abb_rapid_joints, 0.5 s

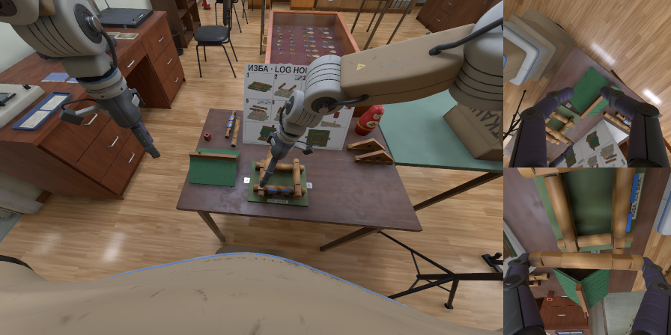R joints 105 1 -122 86 -43 14 9, 412 -18 106, 3 26 -97, -99 17 1, 126, tips 0 -80 142, 0 79 143. L joints 135 37 -120 121 -71 28 29, 338 272 255, 0 0 -100, 76 65 0, 36, tips 0 26 146, 0 -26 146. Torso joints 521. Base. Head 5 57. Camera 90 8 577, 54 5 -84, 9 -100 0
T_ROB_R: MoveAbsJ [104.9,1.1,-122.2,86.1,-43.3,14.5,9.2], vmax, fine, tool0;
T_ROB_R: g_MoveTo 126.1;
T_ROB_R: Set_thumb [0.0,-80.1,142.3];
T_ROB_R: Set_index [0.0,78.6,143.1];
T_ROB_L: MoveAbsJ [135.0,37.4,-120.3,120.6,-71.4,28.5,28.8], vmax, fine, tool0;
T_ROB_L: g_MoveTo 35.7;
T_ROB_L: Set_thumb [0.0,26.3,145.7];
T_ROB_L: Set_index [0.0,-26.0,146.4];
Set_torso [521.1];
Set_base [0.0,0.0,0.0];
Set_head [5.0,57.0];

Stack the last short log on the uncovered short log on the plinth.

T_ROB_R: MoveAbsJ [102.2,-2.3,-124.2,84.2,-40.9,14.2,1.7], vmax, fine, tool0;
T_ROB_R: Set_thumb [0.0,-59.4,149.1];
T_ROB_R: Set_index [0.0,47.8,151.2];
T_ROB_L: MoveAbsJ [135.0,37.4,-120.2,120.6,-71.4,28.5,28.9], vmax, fine, tool0;
T_ROB_L: g_MoveTo 35.4;
T_ROB_L: Set_thumb [0.0,26.4,145.7];
T_ROB_L: Set_index [0.0,-26.1,146.3];
